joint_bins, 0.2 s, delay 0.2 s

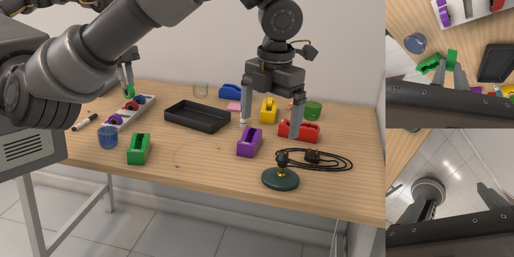R joints -23 135 22 110 -66 35 135, 439 -456 307, 0 0 -100, 0 -100 0, 110. L joints 105 38 -102 103 -70 17 67, 530 210 179, 0 -26 -97, 100 -2 0, 18. Torso joints 692. Base. Camera -162 -897 659, 60 67 -45, 75 -66 1

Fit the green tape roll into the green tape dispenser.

128 128 128 128 128 128 128 255 129 107 122 121 132 137 96 21 128 128 128 128
